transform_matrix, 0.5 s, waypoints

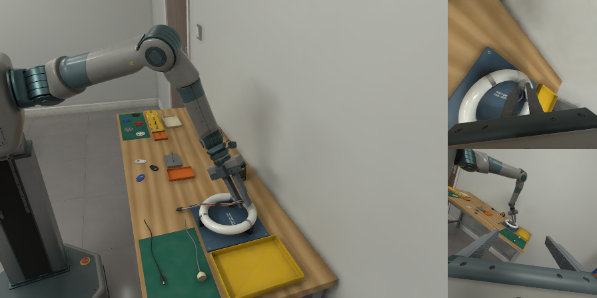R 618 -79 321, -13 99 -11, 91 16 38, 128. L 465 779 67, 51 28 -81, 62 54 58, 21. Camera 1187 321 767, -77 40 -50, 44 90 3
right matrix: -0.387 0.913 -0.127 0.618 0.049 0.157 0.986 -0.079 0.921 0.375 -0.106 0.321; gripper: 0.128
left matrix: -0.598 0.616 0.513 0.465 0.795 0.536 0.283 0.779 -0.101 0.577 -0.811 0.067; gripper: 0.021

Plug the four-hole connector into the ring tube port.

right matrix: -0.388 0.913 -0.127 0.618 0.048 0.157 0.986 -0.079 0.920 0.376 -0.105 0.321
left matrix: -0.591 0.619 0.517 0.465 0.801 0.527 0.285 0.784 -0.096 0.583 -0.807 0.062; gripper: 0.000
